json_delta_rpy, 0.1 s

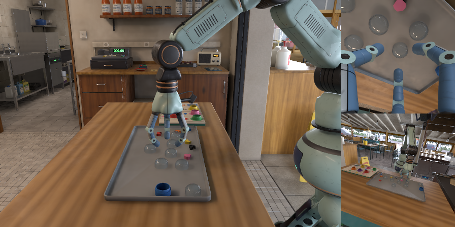R 456 324 83, 1 0 -100, -39 92 0, 52, tips 0 -34 147, 30 17 146, -29 17 146. Base. Camera 177 991 389, 36 -89 -30, -93 -37 -1

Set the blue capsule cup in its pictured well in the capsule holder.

{"arm": {"position": {"x": -8.5, "y": 25.3, "z": 0.1}, "rotation": {"roll": 0.0, "pitch": 0.0, "yaw": -0.5}}}
